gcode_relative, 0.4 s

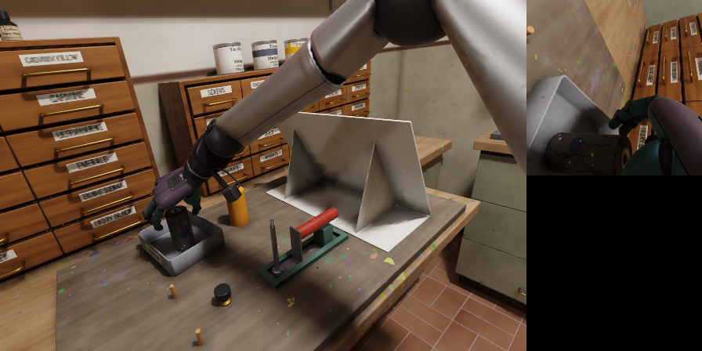R 721 162 970, 54 -7 -84, 15 99 1, 69, tips 15 5 124, 24 88 125, 6 89 125, -10 42 63, -22 40 57. Base. Camera 164 295 1266, 76 -53 -38, -61 -79 -11

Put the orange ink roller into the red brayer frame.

G91 G1 X-1.9 Y0.0 Z7.0 A0.0 B0.0 C0.0 S69.3
M100 (ring) 0.0 -0.6 1.0
